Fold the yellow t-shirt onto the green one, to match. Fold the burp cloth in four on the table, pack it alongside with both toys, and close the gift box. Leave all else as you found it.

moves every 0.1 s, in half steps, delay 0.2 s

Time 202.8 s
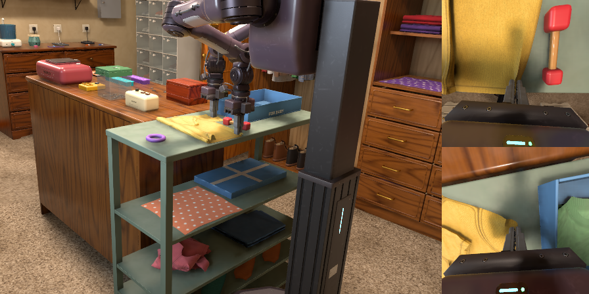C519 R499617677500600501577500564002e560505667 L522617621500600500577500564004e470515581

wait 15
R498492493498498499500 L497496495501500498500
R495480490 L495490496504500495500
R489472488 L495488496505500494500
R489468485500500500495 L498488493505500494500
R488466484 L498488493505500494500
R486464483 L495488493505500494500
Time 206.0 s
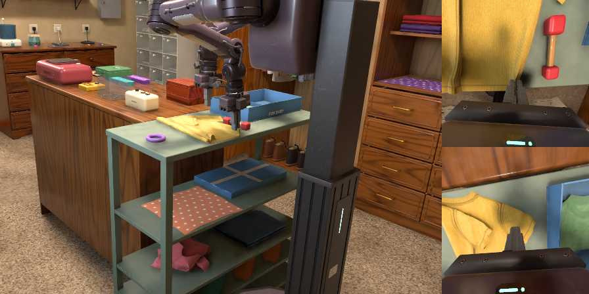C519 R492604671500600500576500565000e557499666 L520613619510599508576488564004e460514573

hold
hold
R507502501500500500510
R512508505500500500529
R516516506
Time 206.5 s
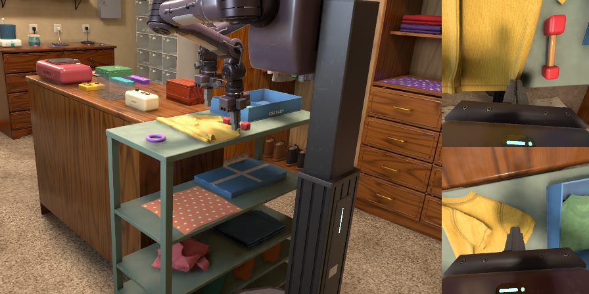C519 R492605672500600500576500565000e557499666 L520613619510599508576488564004e460514573

R518520507502502501535
R516522506
R513524503
R509528502
R506528500
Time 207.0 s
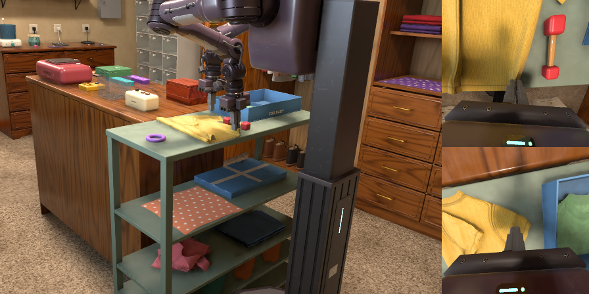C519 R496610674500600500577500564000e560501668 L520613619510599508576488564004e460514573

R503522497
R503514497
R500504497
R500500497
hold
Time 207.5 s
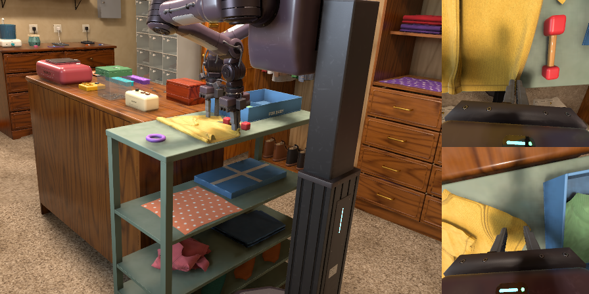C519 R497616675500600500577500564035e559505667 L520613619510599508576488564004e460514573

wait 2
R500500497
R500502497
R503502497
R503502497
hold
R500502497
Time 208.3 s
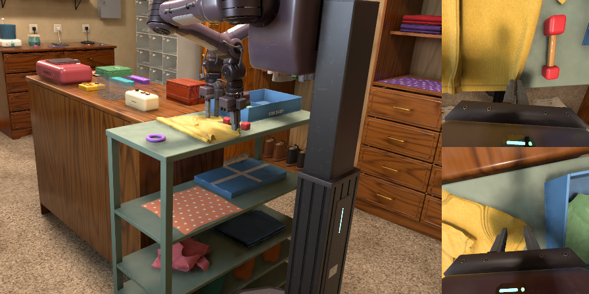C519 R497617675500600500577500564035e559506667 L520613619510599508576488564004e460514573

hold
R503502497
hold
R503504497
hold
hold
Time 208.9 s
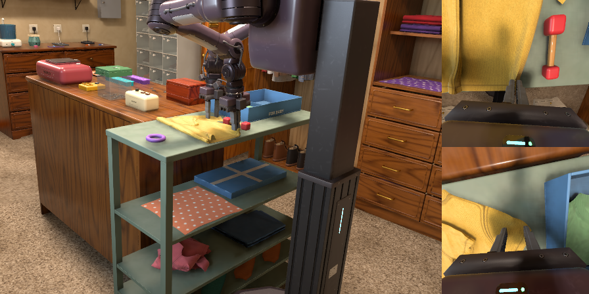C519 R497617675500600500577500564035e559506667 L520613619510599508576488564004e460514573

hold
R501504496500500500492
R500504494
R498504493500500500490
R497504492
R497504492
R498504493500500500490
R497504492500500500490
R498504493500500500495
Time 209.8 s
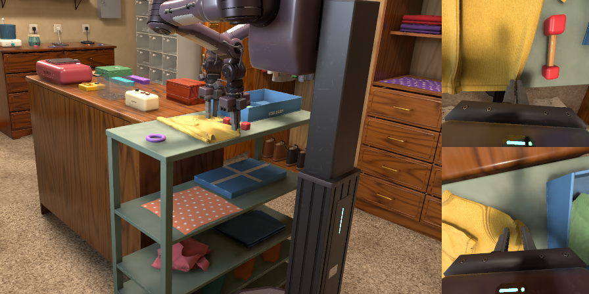C519 R496617674500600500577500564018e558506667 L520613619510599508576488564004e460514573

R497504495500500500492
R497504495
R500504494500500500495
R500504494
hold
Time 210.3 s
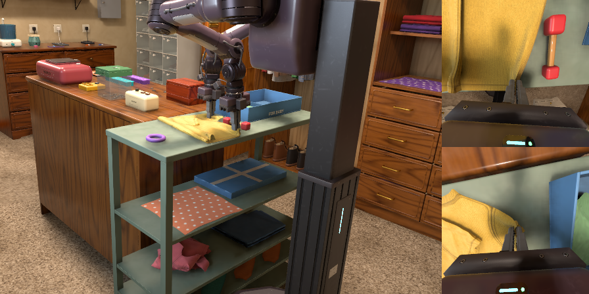C519 R495617673500600500577500564003e557506666 L520613619510599508576488564004e460514573

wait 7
R498494493
R495484490497498500500
R494476492
R492474491
R491474489
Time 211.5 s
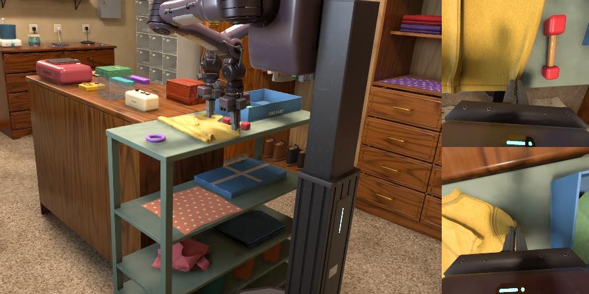C519 R495616672500600500577500564003e557506666 L520613619510599508576488564004e460514573

R489472488
R488472487
R486474485 L500498497501500498500
R482474484 L498496496504500495500
R479476482 L495494493507500492500
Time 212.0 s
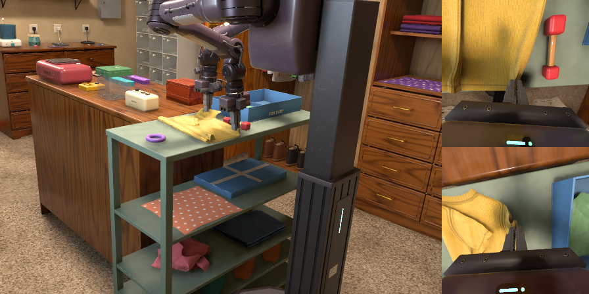C519 R492609670500600499577501564003e557502666 L520613619510599508576488564004e460514573

R480478480 L492492491508500491500
R479482479 L492492491506500490500
R479486479 L492494491506500490500
R477490480 L492494491508500491500
R476494479 L492496491508500491500
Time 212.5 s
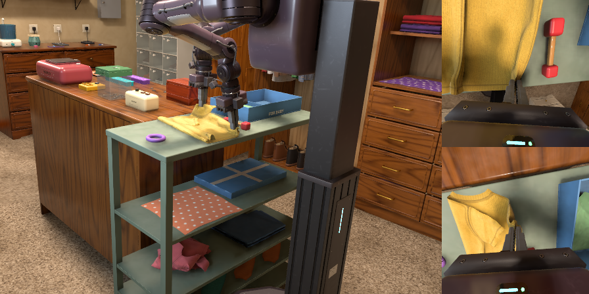C519 R486603666500600499577501564003e553500664 L518611618516598513575479563004e454514566

R477498477 L492498491508500491500
R479504479 L492500491508500491500
R479508479 L491502492508500491500
R480512480 L492502493508500491500
R482514484502500501500 L495504493508500491500
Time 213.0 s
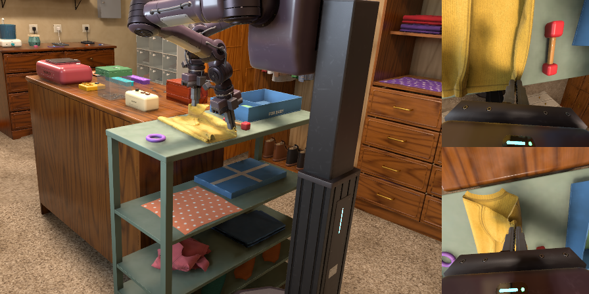C519 R479603661500600499577501564003e547501660 L516611616525595520573468561004e448515557

R485516487 L495506493506500490500
R486518485 L497506495505500491500
R488518487 L497506495507500492500
R491516489 L497506495507500492500e494502479
R495516490 L498506496505500494500
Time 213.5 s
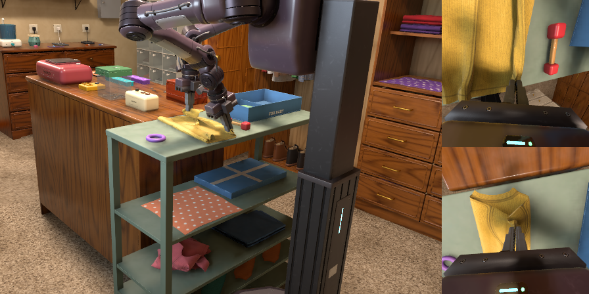C519 R474607656500600500577500564003e541504655 L514612615533591526569458559004e444517548

R494516492 L500506497504500495500
R497516495 L500506497504500495500
R498514496 L498504499504500495500
R500506497
hold
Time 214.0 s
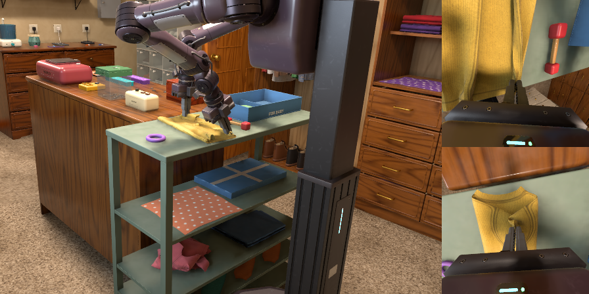C519 R471612654500600500577500564003e538508651 L513614614538587530567451556004e443518543

hold
hold
hold
hold
R504498501 L506500500
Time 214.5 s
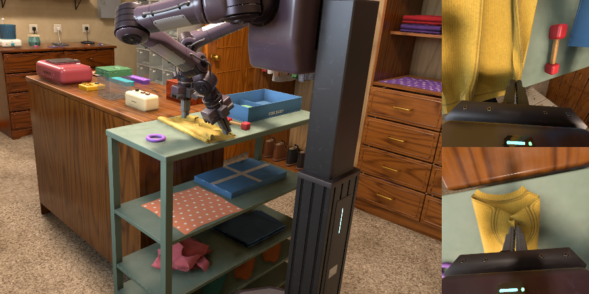C519 R470613654500600500577500564003e537509650 L512614614539587531566450556004e443518542

hold
R506498500
hold
hold
hold
R507500501
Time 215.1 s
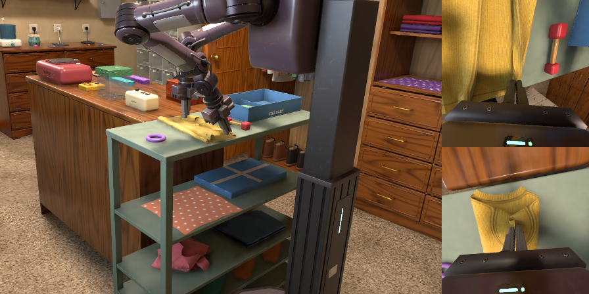C519 R471613654500600500577500564003e538509651 L513615614539587531566450556004e443519542

R512502505
R512504508 L503500500
R512504505500500500510 L503500500500500500508
R509502502500500500509 L501498498
R506498500500500500523 L497496495500500500520
L494496492496500507500
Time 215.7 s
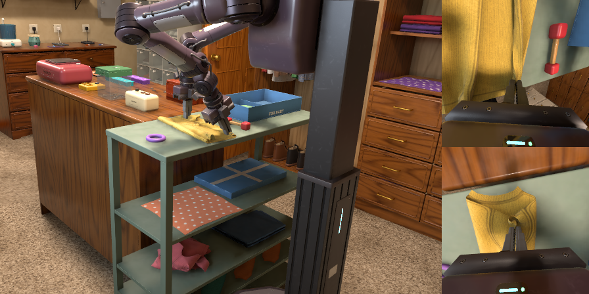C519 R472614656500600500577500564003e539509652 L513615614539587531566450556004e443519542

R503496500500500500527 L491496489493500515512
R503494500 L492496491490500518500
R504492501500500500540 L492496491487500518500
R504488498500500500527 L489496488486500517500
R504486498500500500524 L485496484484500518500
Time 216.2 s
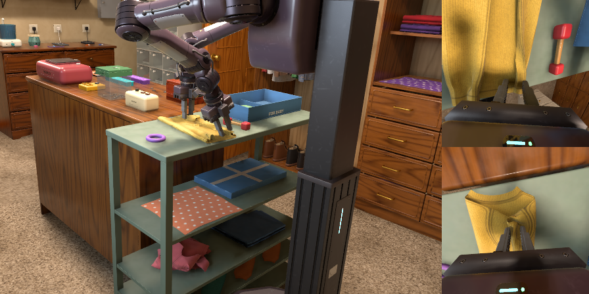C519 R473614656500600500577500564027e539509652 L511614612532591526570459558030e443516545

R504482498 L485494481483500520500
R503482497500500500504 L486488483484500521500
R501482498 L488476484484500521500
R503484500 L488464484482500521500
R504488498 L489454488484500518500
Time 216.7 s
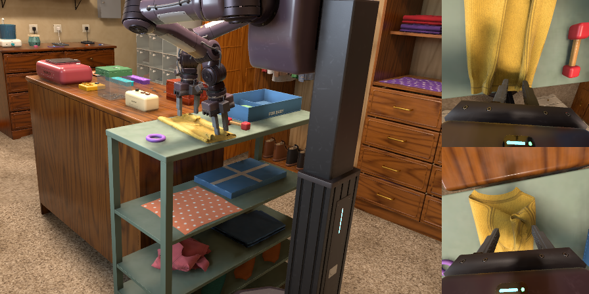C519 R473610656500600500577500564070e540506653 L506612608515598513575481563030e447512555

R503494497 L494450492487500515500
R501496498 L498468496
L500490497497500503500
hold
hold
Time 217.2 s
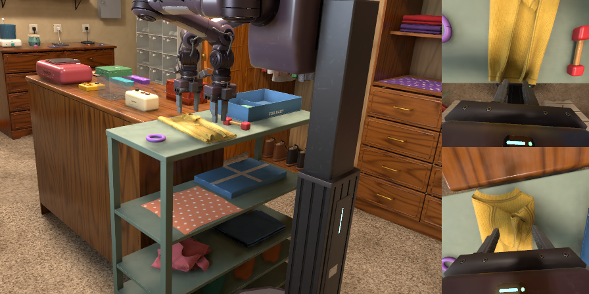C519 R473608656500600499577500564070e540505654 L504602606500600500577500564030e451504563

hold
hold
hold
R504498495
hold
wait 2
